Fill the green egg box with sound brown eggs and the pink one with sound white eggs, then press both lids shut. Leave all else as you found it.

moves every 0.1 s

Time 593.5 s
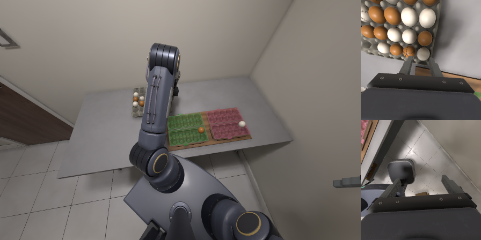C558 R631606250500600500583500444110e571532201 L472671396477597496596523516044e484559343 E535558

L499514500
L498519500
L499518500500500499500
L499513499
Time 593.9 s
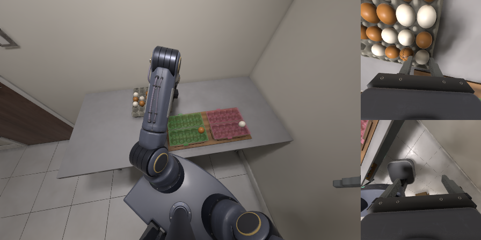C558 R631606250500600500583500444110e571532201 L472678396478597496596523516044e485563346 E535558

L499506500
L499502499
hold
hold
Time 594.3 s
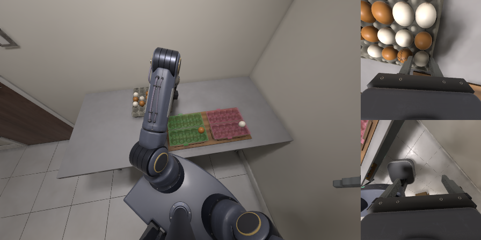C558 R631606250500600500583500444110e571532201 L472680396478597496596522516044e485564347 E535558

L500499500500500500497
hold
hold
hold
L499499499500500500497
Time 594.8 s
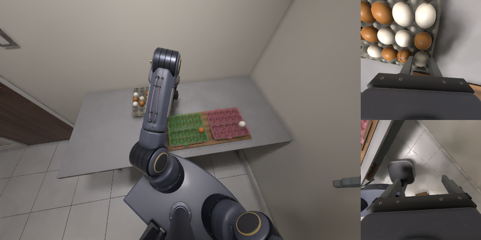C558 R631606250500600500583500444110e571532201 L472680396478597496596522516041e485564347 E535558

hold
L499499499500500500497
hold
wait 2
L499497499
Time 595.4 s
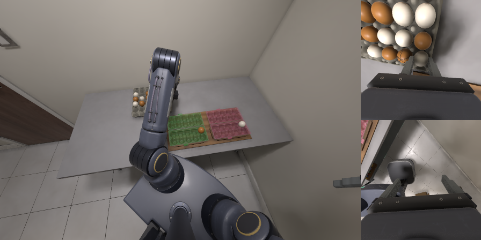C558 R631606250500600500583500444110e571532201 L472680396478598496596522516037e485564347 E535558

L499493499
L499486499
L500479499
L502464499500501500500
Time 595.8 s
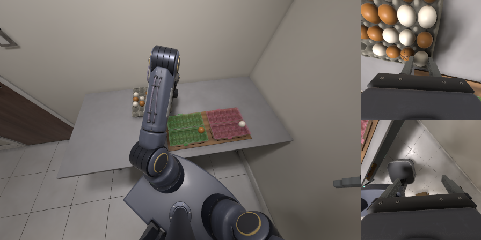C558 R631606250500600500583500444110e571532201 L472675396478597496596522516037e484561344 E535558

L507454497500503500500
L520456491500505500500
L534469484500508500500
L546483481500509500500e519487480
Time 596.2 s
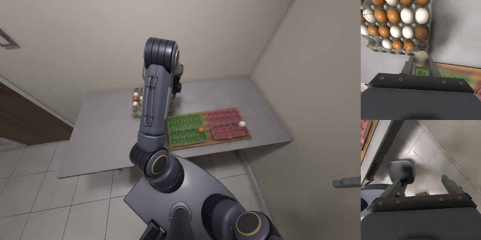C558 R631606250500600500583500444110e571532201 L480659393478598498597522510037e484551335 E535558

L551493478500510500500
L553499477500510501500
L552501477500509500500
L552501478500508500500
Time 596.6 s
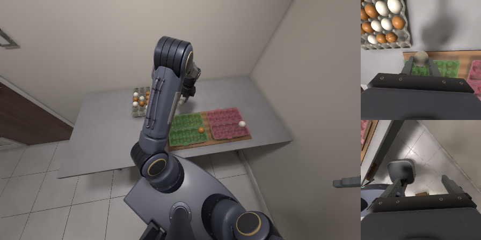C558 R631606250500600500583500444110e571532202 L501658384477597501597523496037e494549329 E535558

L553501477500508500500
L553500477500508500500
L553500477499508499500
L552500478500508499500
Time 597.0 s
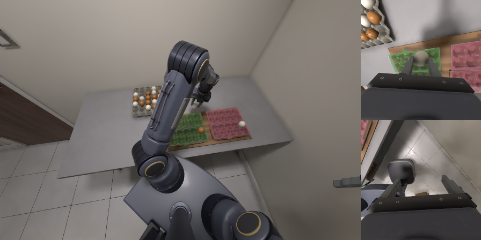C558 R631606250500600500583500444110e570532202 L524658376478597503596523485037e504550324 E535558

L552501478500508500500
L552500477500508500500
L552500477500508500500
L552500478500508499500
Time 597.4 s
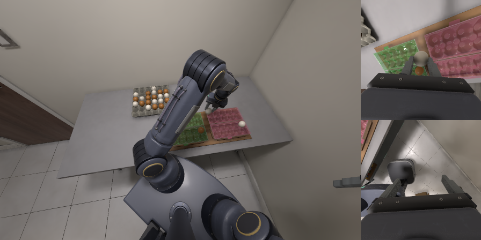C558 R630606250500600500583500444110e570532202 L546658367478597506594523474037e514553319 E535558

L552501478500508499500
L551501478500508500500
L552500477500508500500
L552500478500508499500
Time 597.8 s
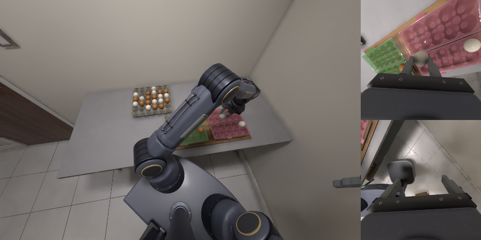C558 R630606250500600500583500444110e570532202 L568659358478597508590523463037e525561315 E535558

L552500478500508499500
L552501478500509500500
L552501478500509500500
L549503480500509499500
